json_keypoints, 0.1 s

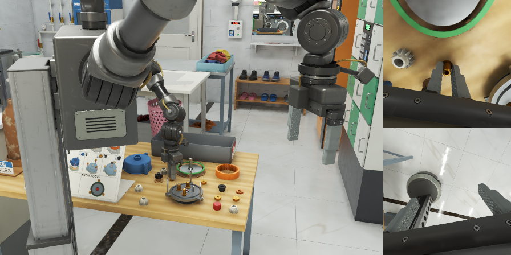R 416 -478 505, 0 0 -100, 0 -100 0, 110. L 342 406 23, 0 0 -100, 27 -96 0, 17. Base. Camera 30 -1045 765, 25 91 -33, 96 -26 1
{"right": {"points": [415.7, -478.1, 625.4, 415.8, -413.1, 505.4, 415.7, -543.1, 505.4]}, "left": {"points": [341.8, 405.5, 142.9, 346.6, 388.0, 22.9, 336.7, 423.2, 22.9]}, "base": [0.0, 0.0, 0.000]}

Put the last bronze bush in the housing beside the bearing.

{"left": {"points": [341.7, 405.5, 143.0, 344.1, 395.9, 23.0, 338.7, 415.1, 23.0]}, "base": [-0.1, 0.0, 0.000]}
